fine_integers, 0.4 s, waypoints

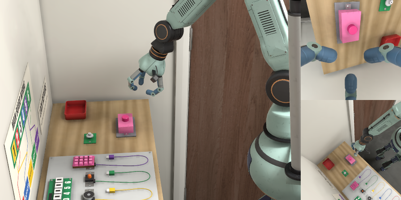R 464 -34 172, 39 4 -92, 92 -12 38, 40, tips 0 -29 133, 24 14 133, -24 14 133. Base. Camera -68 1396 1050, 28 -81 -52, -95 -32 -1
46433,-3404,17177,21385,19082,4761,4013,0,-2878,13259,2401,1382,13259,-2400,1386,13259,0,0,0

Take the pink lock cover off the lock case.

49710,-1748,10587,18036,24083,1216,3993,0,-2829,13273,2447,1402,13231,-2447,1405,13231,-14,-16,0
